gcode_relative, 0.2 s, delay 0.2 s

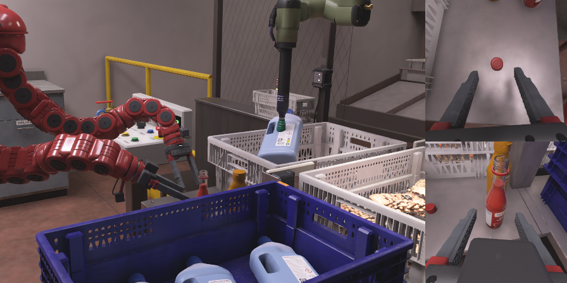R 757 10 122, 76 41 -50, 47 -88 0, 62. L 722 236 69, 45 -35 -82, -62 -79 0, 57. Camera 1065 -1096 570, -19 95 -25, 98 20 2

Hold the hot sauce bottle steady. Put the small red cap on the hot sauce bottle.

T1 G91 G1 X18.4 Y9.8 Z-12.5
T2 G91 G1 X7.4 Y-6.3 Z-15.5 A0.0 B0.0 C0.0 S49.2
